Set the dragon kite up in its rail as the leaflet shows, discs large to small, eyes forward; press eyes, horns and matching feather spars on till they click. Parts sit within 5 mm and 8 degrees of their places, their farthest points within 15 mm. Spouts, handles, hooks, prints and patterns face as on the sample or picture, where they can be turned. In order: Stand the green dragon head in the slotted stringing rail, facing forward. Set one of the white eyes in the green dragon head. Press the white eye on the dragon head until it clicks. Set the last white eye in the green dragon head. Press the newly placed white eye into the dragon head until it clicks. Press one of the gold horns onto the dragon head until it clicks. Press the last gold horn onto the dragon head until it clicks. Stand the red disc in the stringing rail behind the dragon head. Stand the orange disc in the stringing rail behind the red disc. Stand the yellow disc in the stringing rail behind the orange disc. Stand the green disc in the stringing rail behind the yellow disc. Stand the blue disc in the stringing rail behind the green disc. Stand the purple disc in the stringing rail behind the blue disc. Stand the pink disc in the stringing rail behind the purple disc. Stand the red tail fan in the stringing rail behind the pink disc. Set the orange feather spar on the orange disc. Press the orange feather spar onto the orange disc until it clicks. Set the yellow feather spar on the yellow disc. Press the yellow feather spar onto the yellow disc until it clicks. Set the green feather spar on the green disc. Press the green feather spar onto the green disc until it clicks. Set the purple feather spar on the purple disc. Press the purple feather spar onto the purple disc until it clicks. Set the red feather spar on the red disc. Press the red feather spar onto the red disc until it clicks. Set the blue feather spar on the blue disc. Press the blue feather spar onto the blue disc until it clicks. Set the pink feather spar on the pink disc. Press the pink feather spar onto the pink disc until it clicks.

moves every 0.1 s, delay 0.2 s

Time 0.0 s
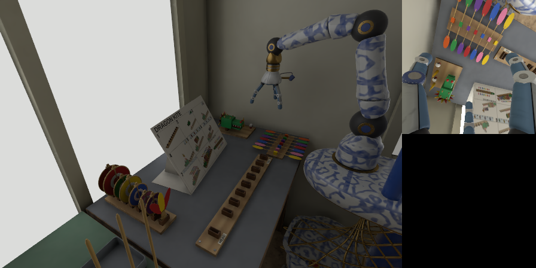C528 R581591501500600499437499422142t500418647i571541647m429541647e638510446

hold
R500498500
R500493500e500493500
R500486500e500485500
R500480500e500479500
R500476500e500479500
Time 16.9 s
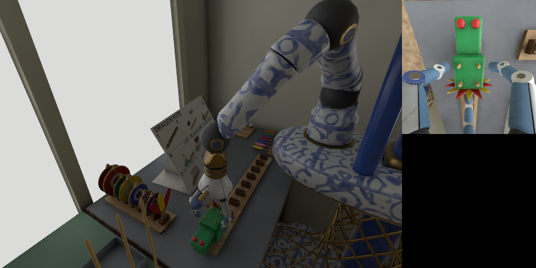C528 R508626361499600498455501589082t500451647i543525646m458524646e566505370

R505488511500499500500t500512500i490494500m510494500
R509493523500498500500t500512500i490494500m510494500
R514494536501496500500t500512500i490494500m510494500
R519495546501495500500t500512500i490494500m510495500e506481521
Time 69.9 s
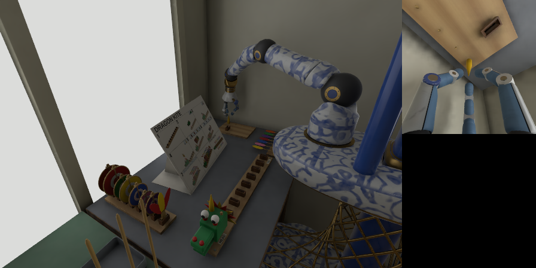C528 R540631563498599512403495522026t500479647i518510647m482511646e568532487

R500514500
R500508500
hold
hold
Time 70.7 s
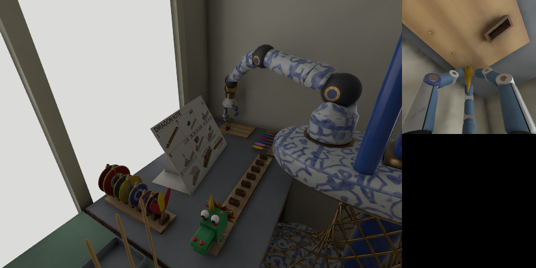C528 R540640563497599513402494521024t500481647i518510647m482510647e567536489

Rt500505500i495497500m505497500
Rt500505500i495497500m505497500
Rt500505500i495497500m505497500
Rt500501499i498499499m502499499
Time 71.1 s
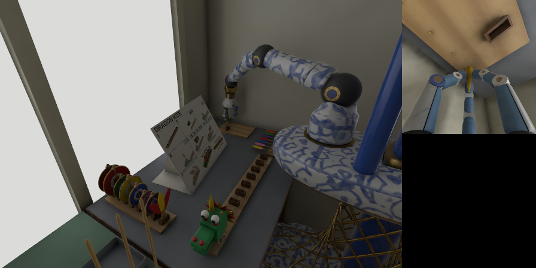C528 R540640563497599513402494521012t500487647i512507647m487507647e567536489

Rt500514492i482490488m518489488
Rt500526481i468481471m533481471
Rt500534473i461477457m540477457
Rt500533474i462478459m539477459
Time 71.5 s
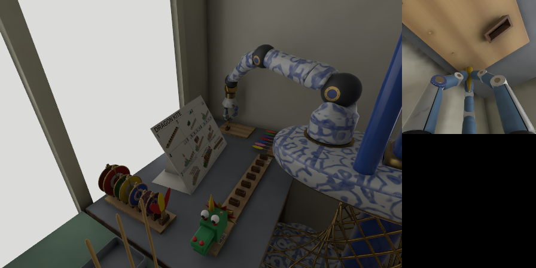C528 R540640562497599513402494521007t500489646i510506646m490506646e567536489

Rt500532476i462478460m538477460
Rt500531476
hold
R500499500e497500498
R500493500
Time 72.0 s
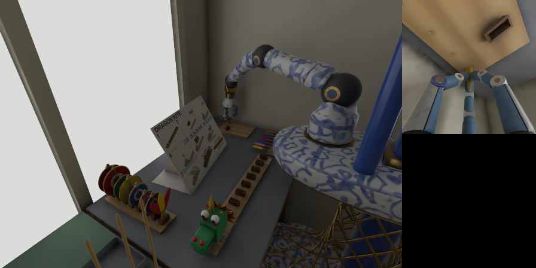C528 R540640562497599513402494521005t500491645i509505645m491506646e567536489

R500488499
R500485494500498500500
R500484486500496500500
R499483472499491499500
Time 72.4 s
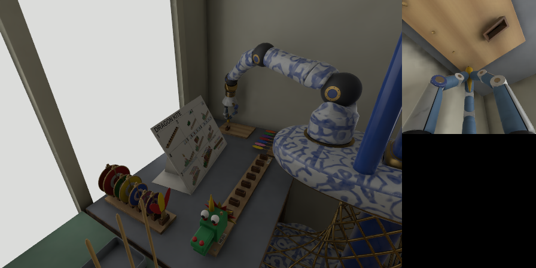C528 R540636562497599513402494521005t500491645i509505645m491506646e567535488

R498482460499486498500
R497483453499483498500
R496484449499482498500
R495486447498482498500
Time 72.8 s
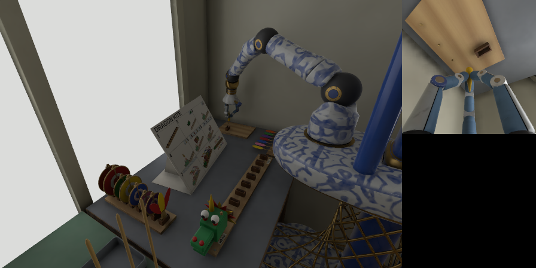C528 R539629549496599512400496505005t500491645i509505645m491506646e566521482

R494487446498482498500
R494488445498482498500
R494488446498482498500
R493489447498482498500
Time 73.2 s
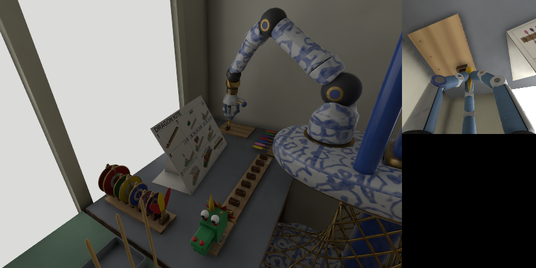C528 R537623526496599510402498479005t500491645i509505645m491506646e567505471

R493489446498481498500e502479471
R493490445499481498500
R492491445499482499500
R492491446498482499500
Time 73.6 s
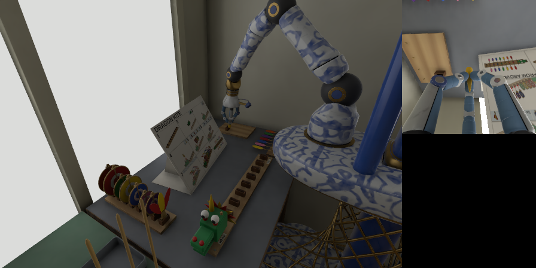C528 R534618503495600507412499453005t500491645i509505645m491506646e569494459

R492491448498482499500
R491491447498482499500
R491492446499482499500
R491492446499482499500
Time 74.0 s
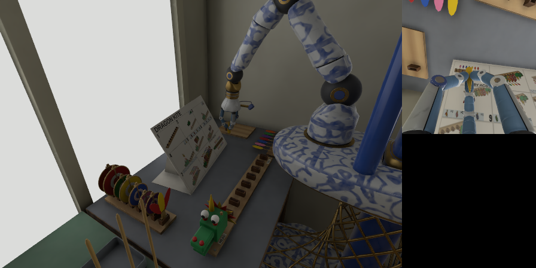C528 R531614480495600505427500431005t500491645i509505645m491506646e571487447

R491492447499482500500
R491492447498482500500
R491493447498482500500
R491494447499482500500
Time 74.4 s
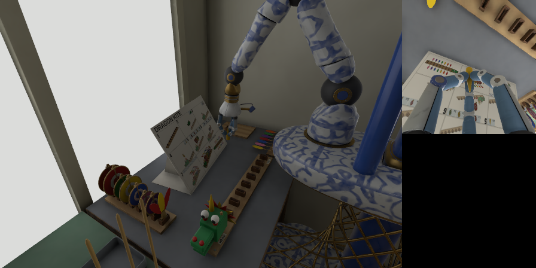C528 R527611457494600503448500414005t500491645i509505645m491506646e574482437

R491494446499482500500
R491493446499482500500
R491494447499482500500
R491495446499482500500
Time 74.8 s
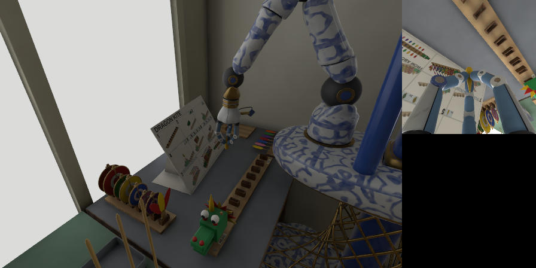C528 R523608434494600500473499404005t500491645i509505645m491506646e575480429

R491495446498483501500e496501482
R491496447498482501500
R491496446499482501500
R491497447499482501500
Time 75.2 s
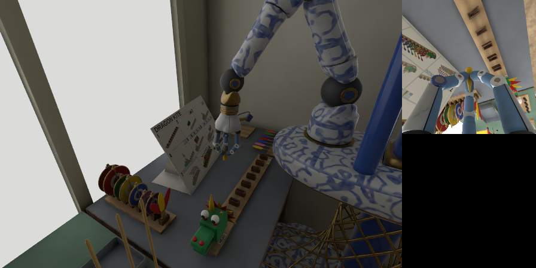C528 R519606410494600498500498400005t500491645i509505645m491506646e574480421

R491498446499482501500
R492500446499482501500
R492502446499482502500
R493505449499483502500
